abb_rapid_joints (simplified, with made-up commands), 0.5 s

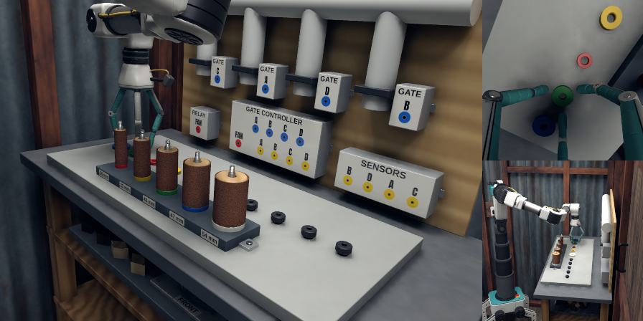R joints 66 36 -82 95 70 -86 -94, 595 -155 899, 0 0 -100, -89 46 0, 54, tips 0 -33 199, 29 17 199, -29 17 199. Torso joints 468. Base. Camera -221 -640 1196, 91 24 -32, 28 -96 7
MoveAbsJ [66.3,36.0,-81.6,95.4,69.9,-86.0,-94.2], v10, fine, tool0;
g_MoveTo 54.1;
Set_thumb [0.0,-33.3,199.1];
Set_index [29.0,16.8,199.2];
Set_middle [-29.0,16.8,199.2];
Set_torso [467.8];
Set_base [0.0,0.0,0.0];

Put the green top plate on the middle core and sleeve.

MoveAbsJ [65.3,35.6,-82.1,94.3,68.9,-84.8,-94.6], v30, fine, tool0;
g_MoveTo 54.0;
Set_thumb [0.0,-33.3,199.0];
Set_index [28.8,17.2,199.1];
Set_middle [-29.1,16.8,199.2];
Set_base [-0.1,0.1,0.0];
